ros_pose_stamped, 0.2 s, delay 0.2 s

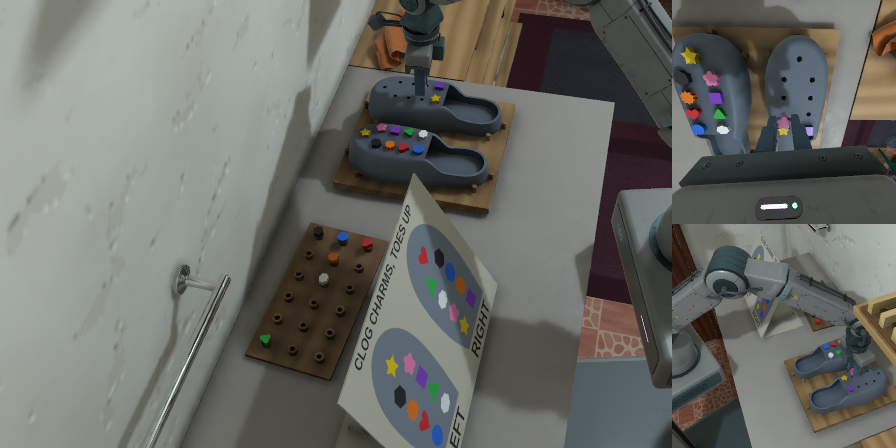R 499 -425 126, 0 0 -100, -19 -98 0, 20. Base. Camera 564 863 1272, 7 -63 -77, -100 -1 -8
pose: {position: {x: 0.4992, y: -0.4246, z: 0.1259}, orientation: {x: -0.996, y: 0.094, z: -0.001, w: 0.001}}
gripper: {position: 0.0199}
base: {forward: 0.0000, left: 0.0000, turn_left: 0.000}

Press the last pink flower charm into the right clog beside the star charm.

pose: {position: {x: 0.4996, y: -0.4243, z: 0.1043}, orientation: {x: -0.998, y: 0.057, z: 0.000, w: 0.001}}
gripper: {position: 0.0099}
